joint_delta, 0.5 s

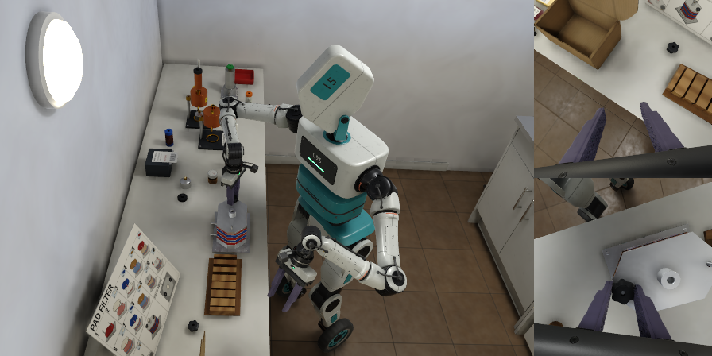R joints 70 60 -76 127 81 -94 124, 353 -236 126, -1 0 -100, 85 52 -1, 37. L joints 50 52 -37 116 56 -102 50, 509 301 204, 41 5 -91, 13 -99 0, 60. Torso joints 399. Base. Camera 1116 945 1553, -46 -58 -68, -82 56 7

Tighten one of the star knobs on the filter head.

R499501499499500503724490 L499501500500499501500500 T501 B500500500
